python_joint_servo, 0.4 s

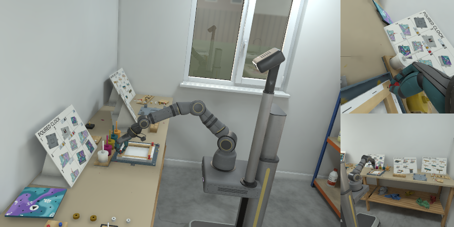R joints 15 43 30 75 -19 25 -13, 661 82 868, 13 -7 -99, 90 44 9, 2, tips 13 31 104, 18 45 105, 3 45 105. Torso joints 447. Base. Camera 349 1453 1625, 4 -94 -34, -99 -7 9
arm.servo_j([0.260, 0.752, 0.517, 1.317, -0.340, 0.428, -0.230])
arm.gripper.move(0.002)
arm.move_thumb(0.013, 0.031, 0.104)
arm.move_index(0.018, 0.045, 0.105)
arm.move_middle(0.003, 0.045, 0.105)
torso.move(0.447)
base.move(0.000, 0.000, 0.000)

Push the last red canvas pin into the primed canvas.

arm.servo_j([0.257, 0.747, 0.513, 1.330, -0.341, 0.419, -0.224])
arm.gripper.move(0.000)
arm.move_thumb(0.013, 0.037, 0.102)
arm.move_index(0.018, 0.042, 0.104)
arm.move_middle(0.004, 0.042, 0.103)
